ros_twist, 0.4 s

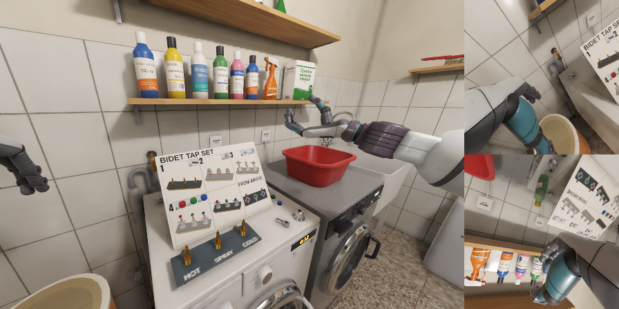R 688 -520 420, 70 5 71, 59 51 -62, 60, tips 22 18 153, 30 98 155, 6 98 154. L 643 223 262, 0 0 -100, -100 0 0, 119, tips 22 14 152, 30 -130 154, 6 -130 154. Base. Head -25 18. Camera 259 -40 434, 86 -40 -32, -42 -91 0

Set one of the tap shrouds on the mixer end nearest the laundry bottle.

right_twist: {linear: {x: 0.074, y: -0.121, z: -0.035}, angular: {x: 1.17, y: 0.33, z: -0.21}}
right_gripper: {position: 0.060}
right_thumb: {thumb_x: 0.000, thumb_y: 0.000, thumb_z: 0.000}
right_index: {index_x: 0.000, index_y: 0.000, index_z: 0.000}
right_middle: {middle_x: 0.000, middle_y: 0.000, middle_z: 0.000}
left_twist: {linear: {x: 0.000, y: 0.000, z: 0.000}, angular: {x: 0.00, y: 0.00, z: 0.00}}
left_gripper: {position: 0.119}
left_thumb: {thumb_x: 0.000, thumb_y: 0.000, thumb_z: 0.000}
left_index: {index_x: 0.000, index_y: 0.000, index_z: 0.000}
left_middle: {middle_x: 0.000, middle_y: 0.000, middle_z: 0.000}
cmd_vel: {linear: {x: 0.000, y: 0.000}, angular: {z: 0.000}}
head: {pan: 0.00, tilt: 0.00}
